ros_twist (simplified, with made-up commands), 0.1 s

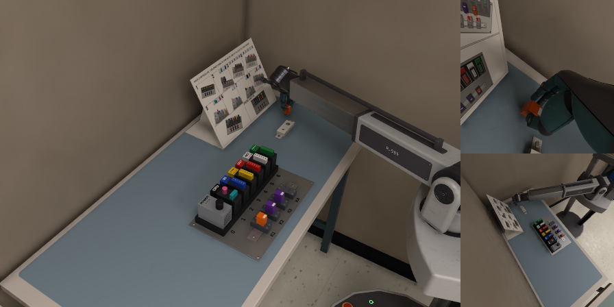R 588 -649 44, 0 0 -100, -39 -92 0, 23, tips 15 27 122, 24 67 123, 6 63 123, -9 32 78, -18 32 70. Base. Camera 448 968 1142, 18 -74 -65, -97 -24 1

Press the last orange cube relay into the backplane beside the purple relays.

twist: {linear: {x: 0.000, y: 0.000, z: 0.000}, angular: {x: 0.00, y: 0.00, z: 0.00}}
gripper: {position: 0.012}
thumb: {thumb_x: 0.005, thumb_y: 0.062, thumb_z: -0.017}
index: {index_x: -0.005, index_y: -0.041, index_z: -0.010}
middle: {middle_x: 0.001, middle_y: -0.036, middle_z: -0.011}
ring: {ring_x: 0.005, ring_y: -0.012, ring_z: -0.018}
little: {little_x: 0.007, little_y: -0.006, little_z: -0.017}
cmd_vel: {linear: {x: 0.000, y: 0.000}, angular: {z: 0.00}}
